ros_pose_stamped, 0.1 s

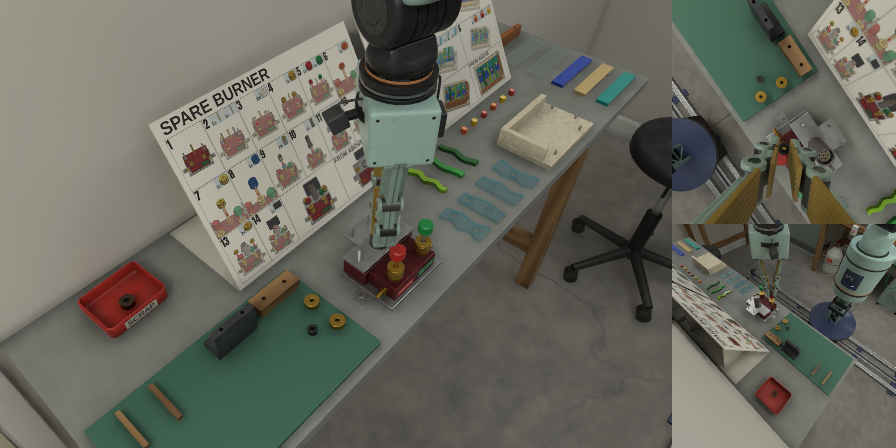R 730 -166 156, -1 1 -100, 74 -67 -1, 14. Camera 408 293 753, 46 -51 -73, -74 -67 0
pose: {position: {x: 0.7300, y: -0.1660, z: 0.1565}, orientation: {x: -0.915, y: -0.404, z: 0.000, w: 0.006}}
gripper: {position: 0.0140}

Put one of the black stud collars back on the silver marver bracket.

pose: {position: {x: 0.7483, y: -0.2105, z: 0.1649}, orientation: {x: -0.899, y: -0.438, z: -0.002, w: 0.000}}
gripper: {position: 0.0003}
